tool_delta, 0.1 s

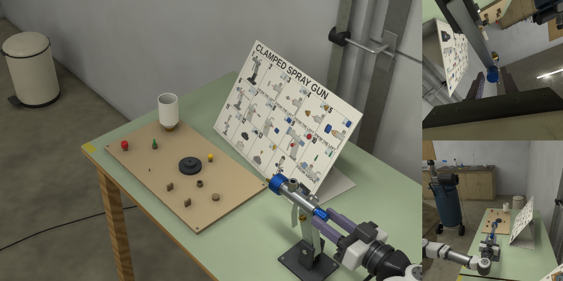R 236 864 751, -65 0 76, -75 -19 -64, 37. Base. Camera 1030, 0 65 76, 100 1 0

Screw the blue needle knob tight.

R500500500500500442500 B500500500
